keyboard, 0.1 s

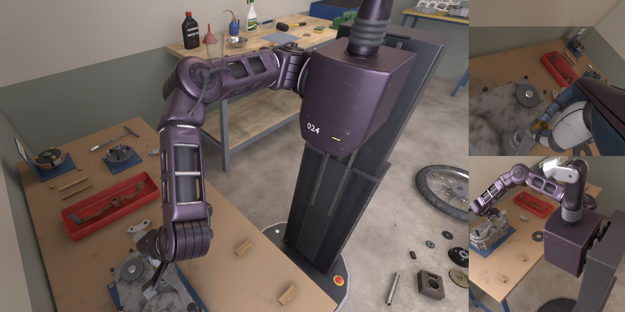R -170 521 239, -3 100 -4, -82 0 57, 2, tips 12 28 104, 14 48 104, 5 37 53, -8 34 48, -18 35 44. Base. Camera 1490, -1 66 75, 100 1 0

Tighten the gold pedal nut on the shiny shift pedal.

> s1 e1 x2 thumb -1 -3 2 index 0 4 2 middle 0 1 -1 little -1 2 -2
